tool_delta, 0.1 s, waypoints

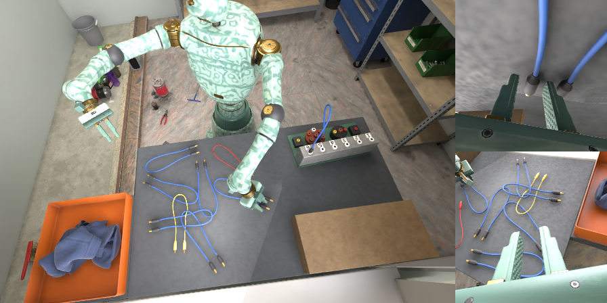R -507 737 456, 50 59 -64, -78 -1 -62, 22. L 80 1008 240, 47 85 -26, 49 0 87, 31. Base. Camera 1028, -6 89 45, 100 7 0

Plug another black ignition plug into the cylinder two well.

R500500500 L504500507 B500500500
